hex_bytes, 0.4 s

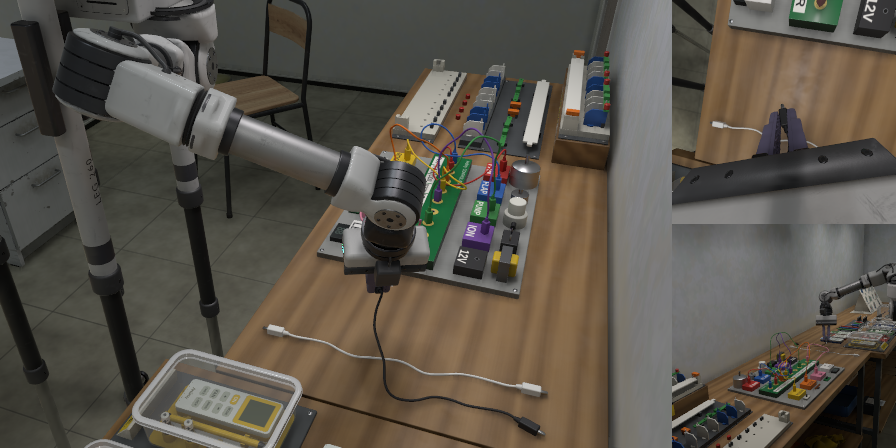R 60 582 722, -3 91 40, 100 1 7, 11. Base. Camera 677, 0 55 83, 100 0 0

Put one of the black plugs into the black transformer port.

839A808116C4527C6EFFF800800800
